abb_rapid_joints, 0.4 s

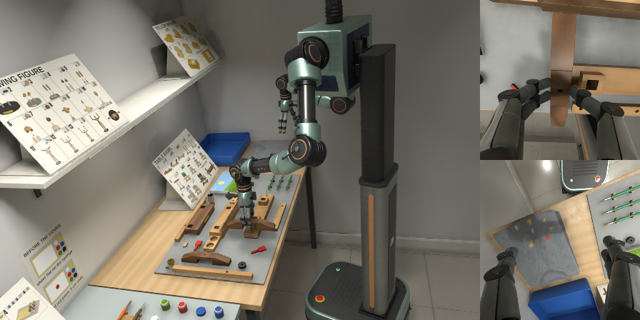R joints 5 0 107 0 -112 -90, 432 -237 233, 0 0 -100, 0 100 0, 126, tips 0 -75 146, 12 74 147, -12 74 147. L joints -25 34 98 32 -73 113, 279 409 85, -1 0 -100, 31 -95 0, 24, tips 0 22 145, 12 -20 146, -12 -20 146. Torso joints 945. Base. Camera -568 1460 992, 57 -71 -42, -81 -57 -15
T_ROB_R: MoveAbsJ [5.0,-0.1,107.1,-0.2,-112.1,-90.1], vmax, fine, tool0;
T_ROB_R: g_MoveTo 126.1;
T_ROB_R: Set_thumb [0.0,-74.9,145.6];
T_ROB_R: Set_index [11.5,73.6,146.7];
T_ROB_R: Set_middle [-11.5,73.6,146.7];
T_ROB_L: MoveAbsJ [-24.6,33.9,98.3,32.2,-72.7,112.6], vmax, fine, tool0;
T_ROB_L: g_MoveTo 24.4;
T_ROB_L: Set_thumb [0.0,21.5,144.8];
T_ROB_L: Set_index [11.5,-20.0,146.1];
T_ROB_L: Set_middle [-11.5,-20.0,146.0];
Set_torso [945.0];
Set_base [0.0,0.0,0.0];

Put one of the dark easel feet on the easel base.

T_ROB_L: MoveAbsJ [-24.8,33.6,97.3,32.0,-71.3,112.0], vmax, fine, tool0;
T_ROB_L: g_MoveTo 9.4;
T_ROB_L: Set_thumb [0.0,5.4,138.8];
T_ROB_L: Set_index [11.5,-7.1,141.3];
T_ROB_L: Set_middle [-11.5,-7.1,141.2];
